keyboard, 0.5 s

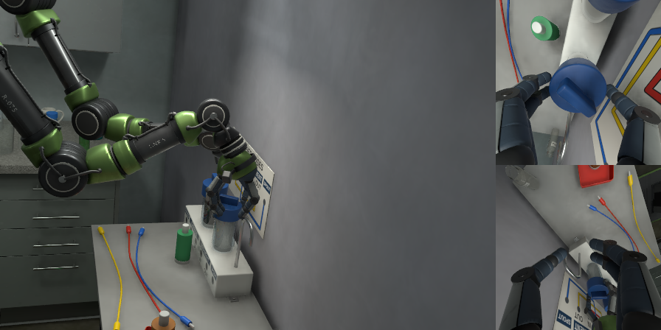R 37 564 1143, 0 100 0, -98 0 21, 34, tips 0 -26 146, 12 24 146, -12 25 147. L 34 667 1383, 0 100 0, 87 0 50, 77, tips 0 47 145, 12 -47 146, -12 -46 147. Base. Camera 881, 5 36 93, 99 -13 0

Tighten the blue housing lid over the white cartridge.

R> d1 L> a3 r41 s2 z21 thumb 0 11 0 index 0 -7 0 middle 0 -12 0
